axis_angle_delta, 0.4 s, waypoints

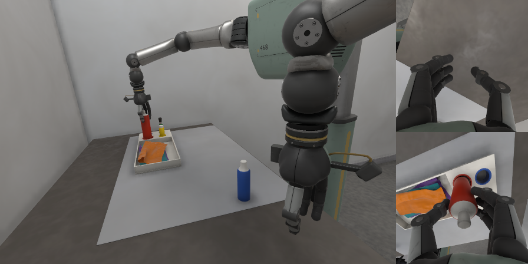R 481 -632 158, -3 -1 -100, -44 -90 2, 46, tips 0 -31 145, 23 25 146, 0 33 147, -23 26 146. L 375 297 124, -1 0 -100, 92 39 -1, 35, tips 0 27 145, 23 -25 147, 0 -25 147, -23 -25 147. Base. Camera 654 494 394, -39 -87 -30, -90 43 -8

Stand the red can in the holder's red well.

right position: 0.0 0.0 -2.2; gripper: 3.2; thumb: 0.0 0.7 -0.1; index: 0.0 0.1 0.0; middle: 0.0 -1.0 -0.2; ring: 0.0 0.0 0.0
left position: 0.0 0.0 0.0; rotation: -0.53 -0.85 0.03 0.1; gripper: 3.5; thumb: 0.0 0.0 0.0; index: 0.0 0.0 0.0; middle: 0.0 0.0 0.0; ring: 0.0 0.0 0.0
base: 0.0 0.0 0.0
